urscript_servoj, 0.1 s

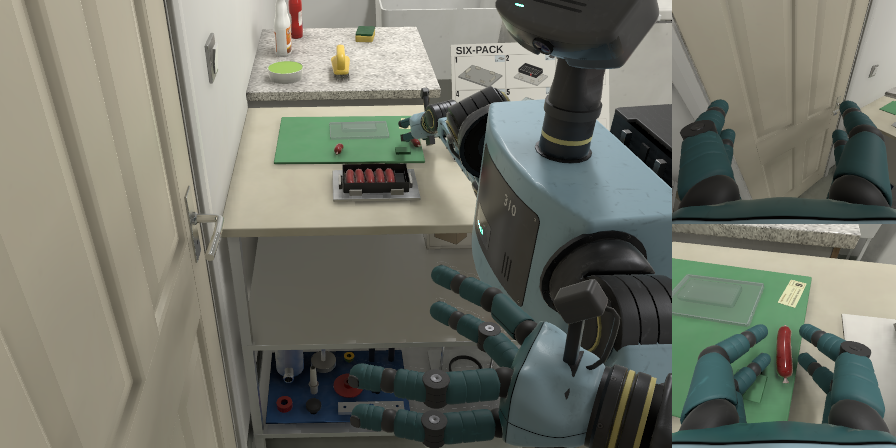R joints -27 21 86 83 23 -46 96, 19 -843 49, 8 -81 -57, -100 -9 0, 32, tips 19 -24 131, 19 24 131, -19 24 131, -19 -24 131. L joints 6 45 69 133 -66 87 -99, 326 337 473, 78 -62 -7, -63 -78 -5, 112, tips 19 66 131, 19 -66 131, -19 -66 131, -19 66 131. Torso joints 736. Base. Camera 422 668 817, -10 -82 -57, -99 13 -1
servoj([-0.4638, 0.3726, 1.4997, 1.4427, 0.4051, -0.8005, 1.6820]) # right
rq_move(182) # right
set_thumb([0.019, -0.024, 0.131]) # right
set_index([0.019, 0.024, 0.131]) # right
set_middle([-0.019, 0.024, 0.131]) # right
set_ring([-0.019, -0.024, 0.131]) # right
servoj([0.0988, 0.7800, 1.2061, 2.3284, -1.1546, 1.5127, -1.7222]) # left
rq_move(0) # left
set_thumb([0.019, 0.066, 0.131]) # left
set_index([0.019, -0.066, 0.131]) # left
set_middle([-0.019, -0.066, 0.131]) # left
set_ring([-0.019, 0.066, 0.131]) # left
set_torso([0.736])
set_base([0.000, 0.000, 0.0000])

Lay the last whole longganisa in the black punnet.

servoj([-0.4521, 0.3694, 1.4890, 1.4102, 0.4008, -0.7658, 1.6734]) # right
rq_move(183) # right
set_base([0.000, 0.000, 0.0001])
